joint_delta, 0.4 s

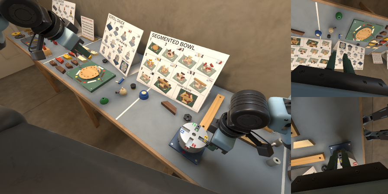R joints 105 39 -103 122 85 -79 13, 365 -144 106, 0 0 -100, -94 34 0, 13. L joints 147 77 -117 121 82 -73 25, 467 380 315, 57 -1 -82, 30 94 19, 21. Torso joints 492. Base. Head 19 48. Camera 121 25 554, 64 21 -74, 32 -95 0

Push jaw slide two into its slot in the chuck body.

R499490502493500499504487 B500500500 E499500
